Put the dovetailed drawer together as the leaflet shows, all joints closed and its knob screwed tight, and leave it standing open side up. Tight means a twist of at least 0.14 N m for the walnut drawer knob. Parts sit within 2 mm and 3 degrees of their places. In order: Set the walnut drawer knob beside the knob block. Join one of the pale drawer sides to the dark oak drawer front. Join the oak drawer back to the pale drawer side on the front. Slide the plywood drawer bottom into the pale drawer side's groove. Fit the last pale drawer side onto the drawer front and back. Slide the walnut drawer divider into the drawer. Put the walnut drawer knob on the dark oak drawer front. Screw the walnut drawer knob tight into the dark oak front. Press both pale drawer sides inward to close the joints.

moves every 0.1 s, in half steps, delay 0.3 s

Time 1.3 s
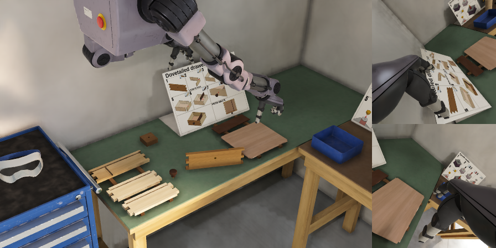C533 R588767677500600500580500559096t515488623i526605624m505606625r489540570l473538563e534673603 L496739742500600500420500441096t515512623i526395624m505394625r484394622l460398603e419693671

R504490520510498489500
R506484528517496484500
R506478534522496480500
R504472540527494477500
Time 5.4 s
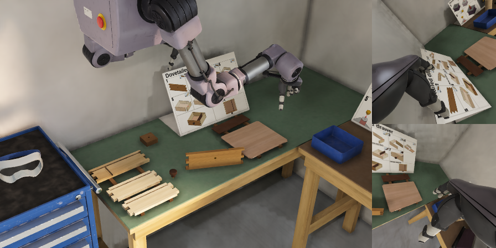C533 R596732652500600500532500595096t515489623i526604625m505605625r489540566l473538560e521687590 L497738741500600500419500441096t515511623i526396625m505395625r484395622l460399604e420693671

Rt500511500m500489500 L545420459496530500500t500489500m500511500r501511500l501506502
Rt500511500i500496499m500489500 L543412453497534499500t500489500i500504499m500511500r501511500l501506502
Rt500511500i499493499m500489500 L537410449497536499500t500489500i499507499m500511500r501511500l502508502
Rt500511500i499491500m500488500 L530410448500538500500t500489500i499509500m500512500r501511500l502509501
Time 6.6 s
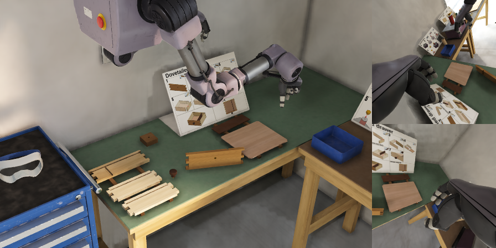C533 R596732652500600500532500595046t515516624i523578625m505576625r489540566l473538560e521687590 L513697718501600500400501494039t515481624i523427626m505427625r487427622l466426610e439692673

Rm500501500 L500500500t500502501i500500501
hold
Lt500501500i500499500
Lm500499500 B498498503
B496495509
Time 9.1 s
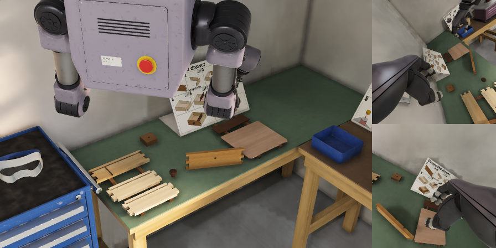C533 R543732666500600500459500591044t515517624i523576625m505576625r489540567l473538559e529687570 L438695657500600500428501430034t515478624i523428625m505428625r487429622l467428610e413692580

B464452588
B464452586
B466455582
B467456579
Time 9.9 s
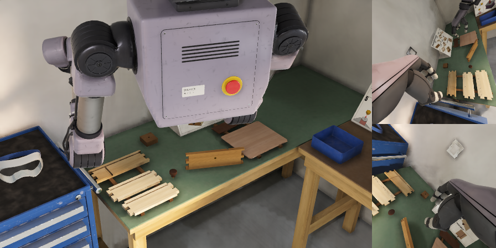C533 R507732652500600500419500559044t515517624i523576625m505576625r489540567l473538559e544687561 L421695592500600500472501404034t515478624i523428625m505428625r487429622l467428610e440692509

B477470556
B479473551
B481476544
B484481536
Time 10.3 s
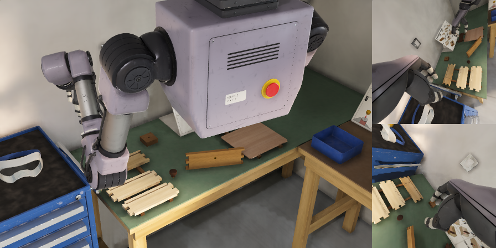C533 R498732644500600500411500546044t515517624i523576625m505576625r489540567l473538559e548687560 L422695571500600500487500401034t515478624i523428625m505428625r487429622l467428610e452692495

B487484530
B490488522
B493492515
B496496508
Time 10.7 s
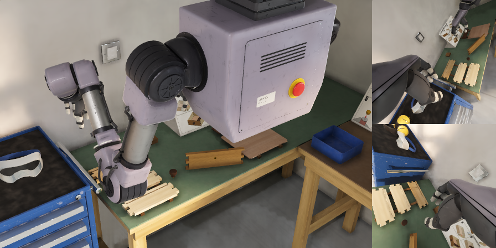C533 R492732637500600500406500535044t515517624i523576625m505576625r489540567l473538559e552687560 L425695556500600500500500400034t515478624i523428625m505428625r487429622l467428610e465692483

hold
hold
hold
hold
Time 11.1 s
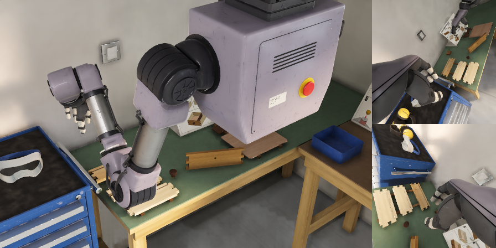C533 R491732635500600500405500531044t515517624i523576625m505576625r489540567l473538559e554687560 L427695551500600500503500400034t515478624i523428625m505428625r487429622l467428610e471692479

hold
R500506500e500506500 L500506500e500506500
R500516500e500516500 L500516500e500516500
R500528500e500530500 L500530500e500530500
R500540500e500540500 L500540500e500540500
R500550500e500546500 L500548500e502546499
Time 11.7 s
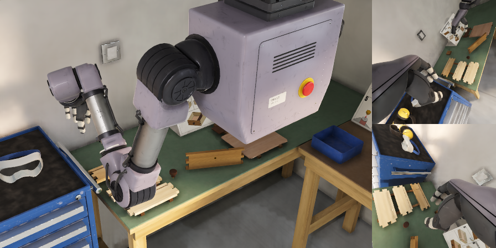C533 R491733635500600500405500531044t515517624i523576625m505576625r489540567l473538559e554687560 L427696551500600500503500400034t515478624i523428625m505428625r487429622l467428610e471692479

R500556500e500546500 L500556500e505546496
R500552500e500546500 L500554500e503546497
R500548500e500544500 L502548499e503546497
R500542500e500544500 L500540500e500544500
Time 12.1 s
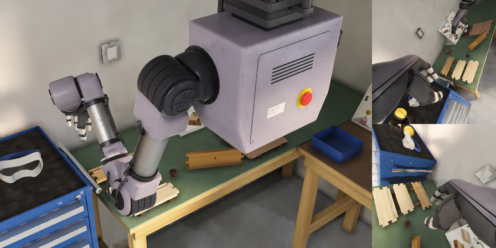C533 R491740635500600500405500531044t515517624i523576625m505576625r489540567l473538559e554694560 L427703551500600500503500400034t515478624i523428625m505428625r487429622l467428610e471700479

R500544500e500544500 L500544500e500544500
R500544500e500544500 L500544500e500544500
R500542500e500544500 L500542500e500544500
R500542500e500544500 L500544500e500544500
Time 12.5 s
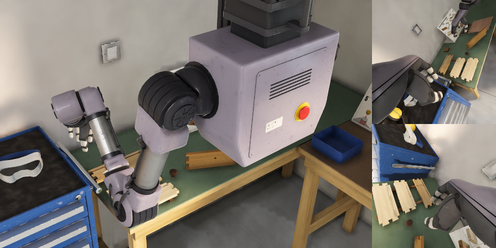C533 R491751635500600500405500531044t515517624i523576625m505576625r489540567l473538559e554703560 L427714551500600500503500400034t515478624i523428625m505428625r487429622l467428610e471709478

R500544500e500544500 L500544500e500544500
R500546500e500544500 L500546500e500544500
R500540500e500544500 L500540500e498542501
R500542500e500544500 L500542500e500544500
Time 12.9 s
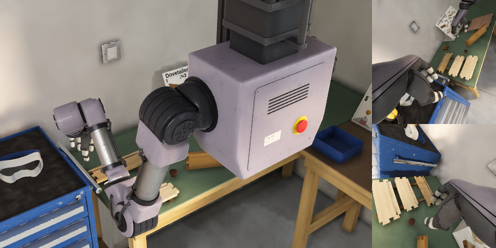C533 R491759635500600500405500531044t515517624i523576625m505576625r489540567l473538559e554712560 L427722551500600500503500400034t515478624i523428625m505428625r487429622l467428610e471718478

R500542500e500544500 L500542500e500544500
R500544500e500544500 L500544500e500544500
R500544500e500544500 L500544500e500544500
R500544500e500544500 L500544500e500544500
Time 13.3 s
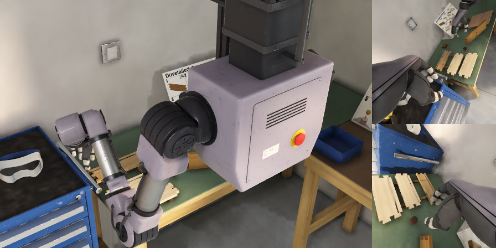C533 R491768635500600500405500531044t515517624i523576625m505576625r489540567l473538559e554721560 L427731551500600500503500400034t515478624i523428625m505428625r487429622l467428610e471727478

R500542500e500544500 L500542500e498544501
R500536500e500544500 L500534500e495542504
R500524500e500536500 L500522500e493534505
L500512500
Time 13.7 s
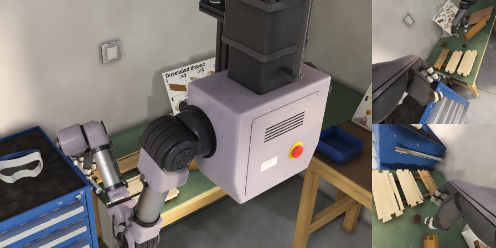C533 R491777635500600500405500531044t515517624i523576625m505576625r489540567l473538559e554730560 L427740551500600500503500400034t515478624i523428625m505428625r487429622l467428610e471736478

hold
hold
hold
hold
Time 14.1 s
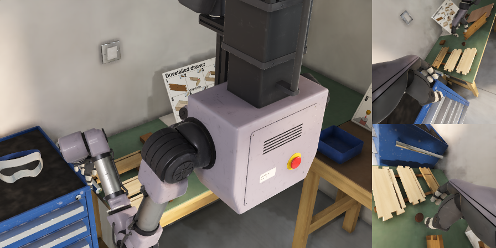C533 R491783635500600500405500531044t515517624i523576625m505576625r489540567l473538559e554737560 L427746551500600500503500400034t515478624i523428625m505428625r487429622l467428610e471743479

R500502500
E488493
E461478
E428459
E403445
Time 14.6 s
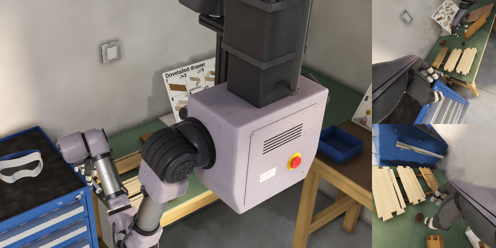C533 R491783635500600500405500531044t515517624i523576625m505576625r489540567l473538559e554737560 L427746551500600500503500400034t515478624i523428625m505428625r487429622l467428610e471743479

E397442
E416453
hold
hold
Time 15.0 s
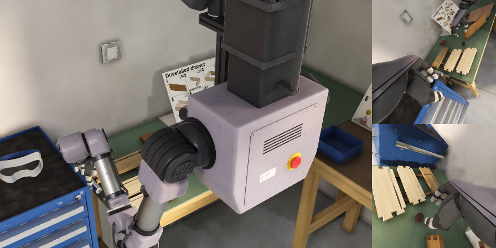C533 R491783635500600500405500531044t515517624i523576625m505576625r489540567l473538559e554737560 L427746551500600500503500400034t515478624i523428625m505428625r487429622l467428610e471743479

hold
hold
hold
hold
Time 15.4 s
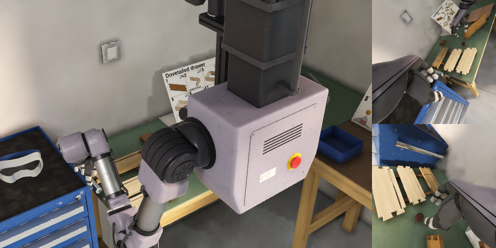C533 R491783635500600500405500531044t515517624i523576625m505576625r489540567l473538559e554737560 L427746551500600500503500400034t515478624i523428625m505428625r487429622l467428610e471743479

hold
R500510500
R499524502
R500546503
R499560504
R499570504
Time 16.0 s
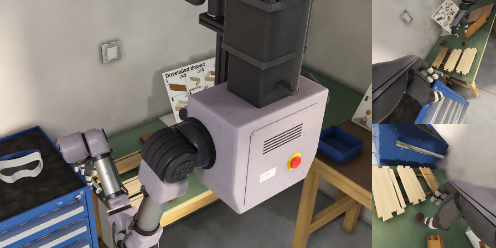C533 R491785635500600500405500531044t515517624i523576625m505576625r489540567l473538559e554737560 L427746551500600500503500400034t515478624i523428625m505428625r487429622l467428610e471743479

R499566504
R500552503
R502536501
R502516501
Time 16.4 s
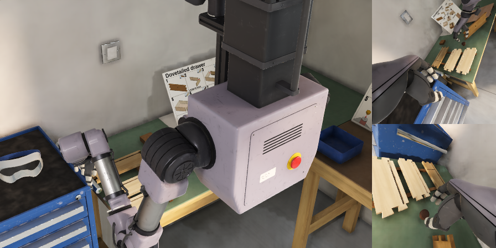C533 R490796636500600500405500531044t515517624i523576625m505576625r489540567l473538559e554736562 L427746551500600500503500400034t515478624i523428625m505428625r487429622l467428610e471743479

R500506500
hold
hold
hold
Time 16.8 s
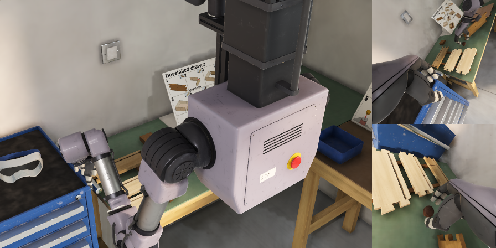C533 R491803636500600500405500531044t515517624i523576625m505576625r489540567l473538559e553736564 L427746551500600500503500400034t515478624i523428625m505428625r487429622l467428610e471743479

R500506500
R500514500
R501522498
R501526498t500501500i500498500m500499500
R501526498t500505500i500495500m500495500
R500518500
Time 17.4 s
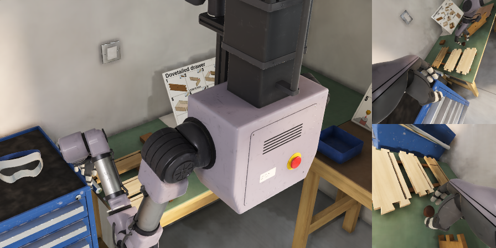C533 R490804636500600500405500531044t515517624i523576625m505576625r489540567l473538559e553736564 L427746551500600500503500400034t515478624i523428625m505428625r487429622l467428610e471743479

Ri500495500m500495500
R500504500t500503500i500495500m500495500
Rt500503500i500495500m500495500
R500500500t500503500i500495500m500495500
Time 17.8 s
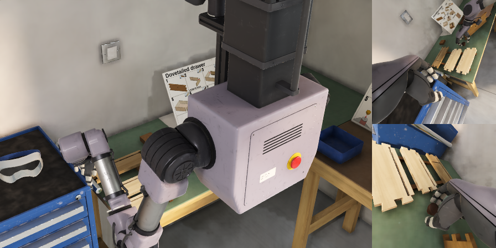C533 R491809636500600500405500531037t515521624i523572625m505573625r489540567l473538559e553735565 L427746551500600500503500400034t515478624i523428625m505428625r487429622l467428610e471743479

Rt500503500i500495500m500495500
Rt500499500i500495500m500498500
Rt500501500i500499500
Rt500507499i500498499m500498499r500500499
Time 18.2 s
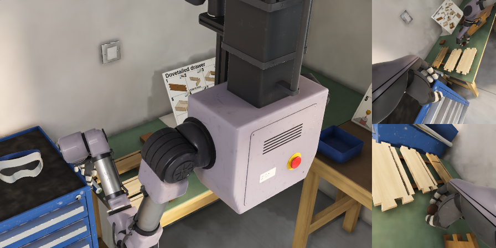C533 R491809636500600500405500531028t515524624i522566625m505567625r489540567l473538559e553735565 L427746551500600500503500400034t515478624i523428625m505428625r487429622l467428610e471743479

Rt501514497i500497498m500495498r500500497l500500498
Rt501516496i500494498m500494497
Rm500493497r500500497l500500497
Rt501511498i499494499m500492498r500500497
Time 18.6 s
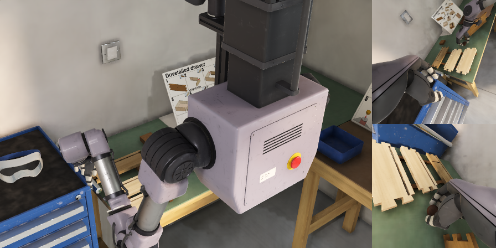C533 R491809636500600500405500531027t515523624i522564625m505566625r489540566l473538559e553735565 L427746551500600500503500400034t515478624i523428625m505428625r487429622l467428610e471743479

Rt501510498r500500497l500500498
Rm500492497r500500497l500500498
R500498500t501511497r500500497l500500498
R500492500
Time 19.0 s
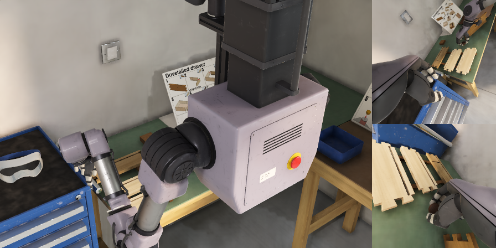C533 R491809636500600500405500531021t515528624i522562625m505565625r489540562l473538556e553735565 L427746551500600500503500400034t515478624i523428625m505428625r487429622l467428610e471743479

R500482500r500501497l500501498
R500462500
R499440502
R499420502r500501499l500501498
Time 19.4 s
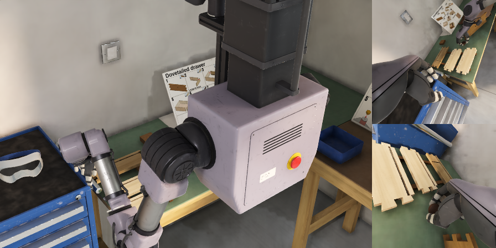C533 R491809636500600500405500531021t515528624i522562625m505564625r489540559l473538554e553735565 L427746551500600500503500400034t515478624i523428625m505428625r487429622l467428610e471743479

R500410500
R500424500
R500446500r500501499l500501499
R502474501
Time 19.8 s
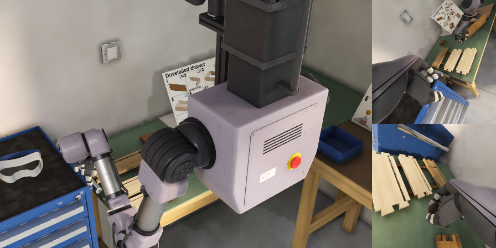C533 R491797636500600500405500531021t515528624i522562625m505564625r488541557l473539552e554736562 L427746551500600500503500400034t515478624i523428625m505428625r487429622l467428610e471743479

hold
R500500500
hold
hold
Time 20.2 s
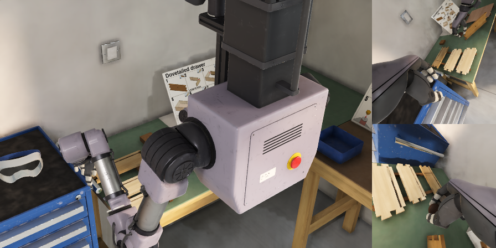C533 R491786636500600500405500531021t515528624i522562625m505564625r488543556l472540550e554737561 L427746551500600500503500400034t515478624i523428625m505428625r487429622l467428610e471743479

hold
R504494505498508499500t502522493i499490497m500488495r500500501l500500501
R510490510497516498500t504535485i499483493m500481491
R517482521498530496500t504538483i499482493m500479490
R525482527498542493500t505538482i498481492m500477489
